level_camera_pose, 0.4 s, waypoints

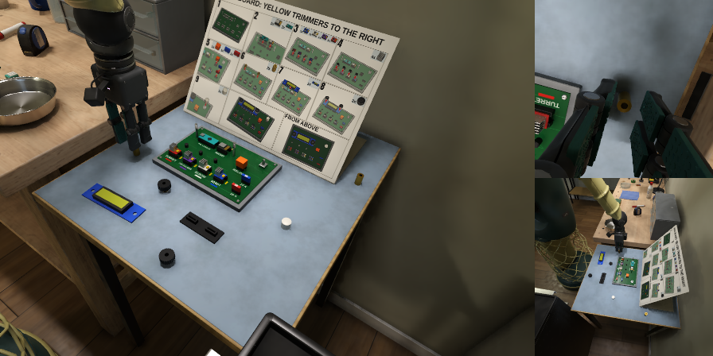R -238 443 560, 0 100 -1, -84 1 55, 26. Base. Camera 494, 6 70 72, 100 -9 0
R441611390500600499416501555026 B500500500

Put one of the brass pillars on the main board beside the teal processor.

R440615390
